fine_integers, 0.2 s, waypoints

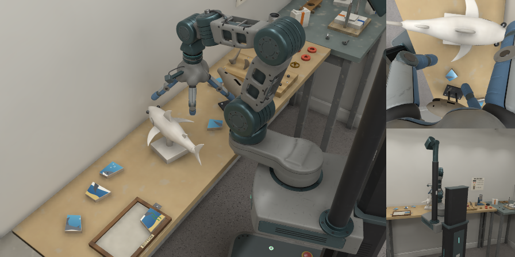R 415 -136 183, 0 1 -100, 24 -97 -1, 77, tips 0 -48 157, 124 0 138, 0 48 157, -124 0 138. Base. Camera 126 918 1058, 20 -71 -67, -97 -26 -1
41540,-13615,18310,-31136,-3734,6,7678,0,-4827,15683,12391,0,13824,0,4751,15720,-12387,0,13828,0,0,0

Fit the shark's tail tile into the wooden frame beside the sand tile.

39723,-17624,14303,-31314,-1690,0,7687,0,-4832,15679,12389,0,13841,0,4831,15714,-12380,0,13865,-4,0,2
